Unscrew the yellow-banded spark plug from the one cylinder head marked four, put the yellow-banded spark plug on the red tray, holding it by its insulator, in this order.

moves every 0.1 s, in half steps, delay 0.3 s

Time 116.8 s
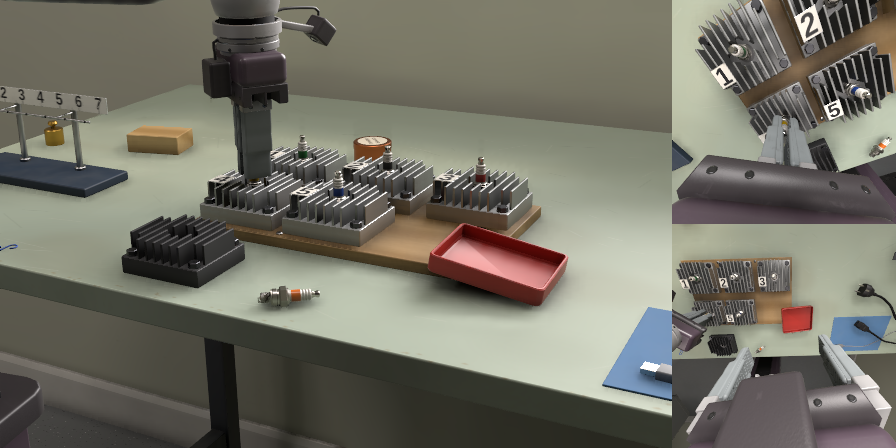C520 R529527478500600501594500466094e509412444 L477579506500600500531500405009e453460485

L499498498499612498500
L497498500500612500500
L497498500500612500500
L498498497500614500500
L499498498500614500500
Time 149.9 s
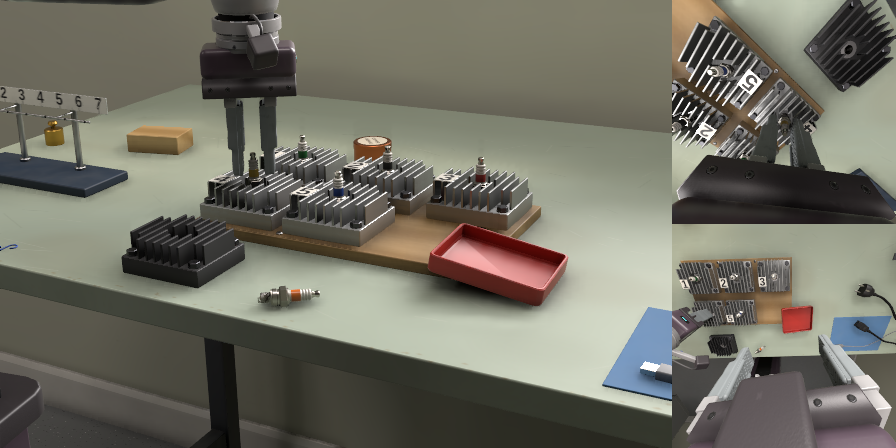C520 R529527478500600501594500466094e509412444 L477578506500600500400500506021e453459485

L499498498500614500500
L497498500500614500500
L497498500500612500500
L497500500500612500500
L499500498500612500500
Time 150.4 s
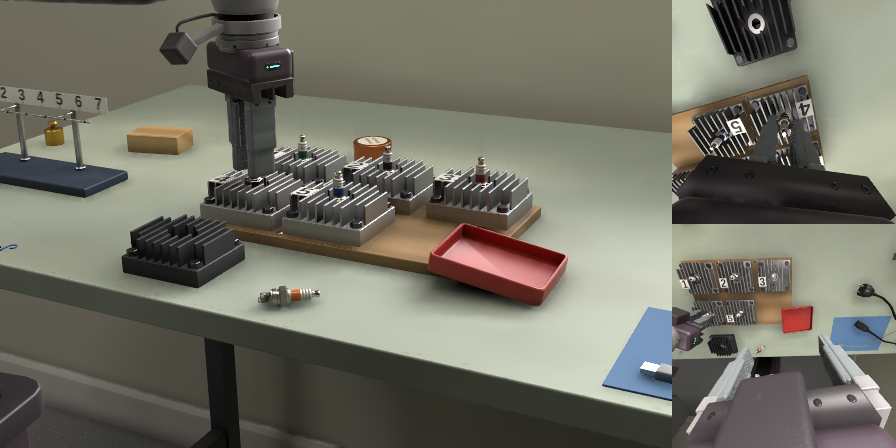C520 R529527478500600501594500466094e509412444 L477578506500600500454500589021e453459485

L499498498500614500500
L499496498499614498500
L497498500499614498500
L497498500500612500500
L497498500502612499500
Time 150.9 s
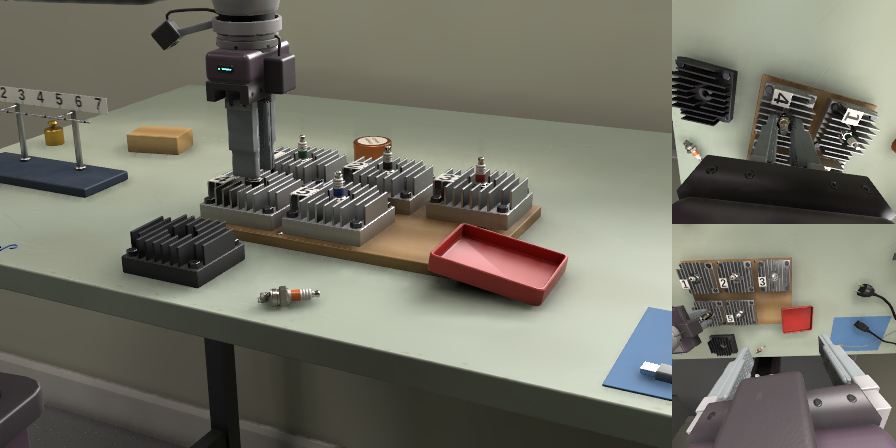C520 R529527478500600501594500466094e509412444 L477578506499600500552500586021e453459485

L499498498502612499500
L499498498500614500500
L499498498500614500500
L497498500499604498479
L497498500499562498500
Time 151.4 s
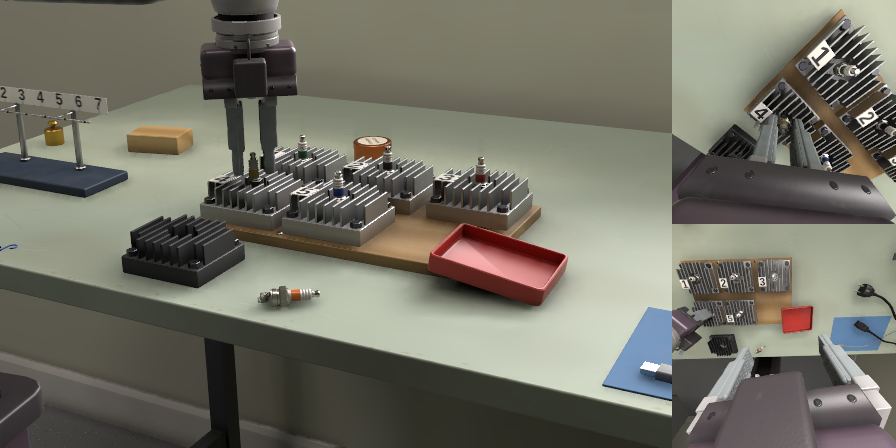C520 R529527478500600501594500466094e509412444 L477578506500600501600500500021e453459485

L497498500500510500500
L499500498500452500500
L499500498500410500500
L499500498500390500500
L499500498501386502500
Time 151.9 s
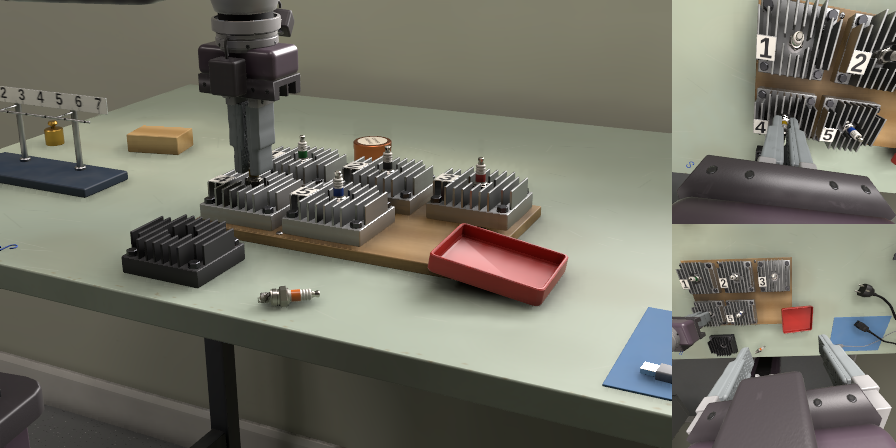C520 R529527478500600501594500466094e509412444 L477578506500600500587500450009e453459485

L499500498501386502500
L499500498500386500500
L499500498500386500500
L499500498500386500500
L499500498500388500500
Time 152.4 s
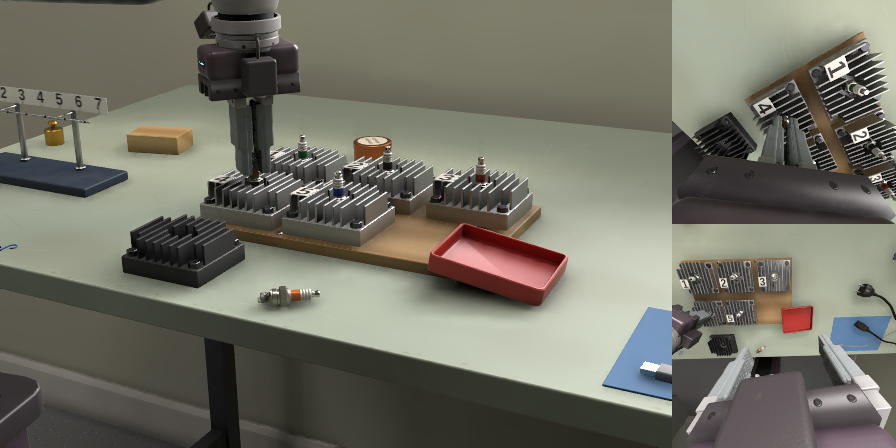C520 R529527478500600501594500466094e509412444 L477578506500600500589500545009e453459485

L499500498500388500500
L499500498500386500500
L499498498500386500500
L500500500500386500500
L500500500500386500500
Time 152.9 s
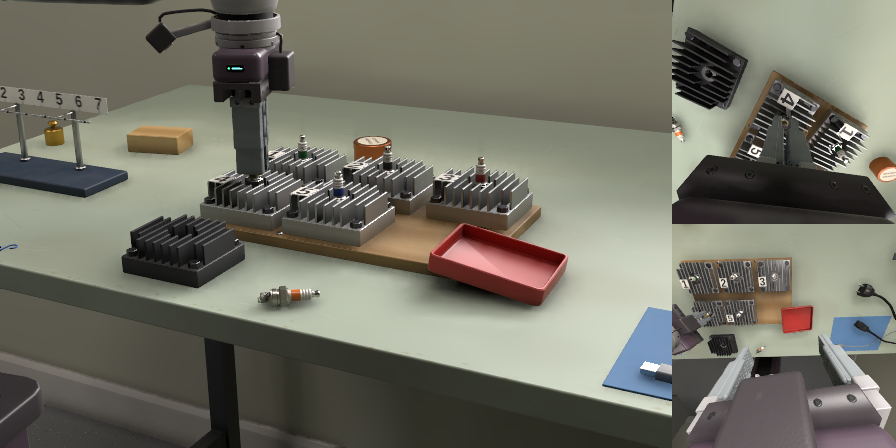C520 R529527478500600501594500466094e509412444 L477578506500600500508500600009e453459485

L500500500500388500500
L500500500500388500500
L500498500500386500500
L500498500500386500500
L500500500502388499500
